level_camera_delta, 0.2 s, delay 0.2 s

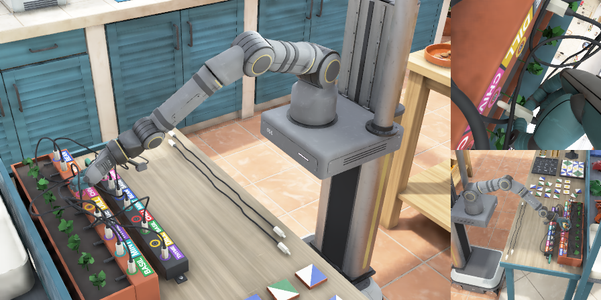R -365 727 981, -87 45 19, -22 0 -98, 1, tips 15 28 90, 16 47 90, 5 36 57. Base. Camera 841, 0 54 84, 100 0 0

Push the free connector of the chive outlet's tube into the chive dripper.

R499502497499500496499t501516491i503487492m500500497 B500500500
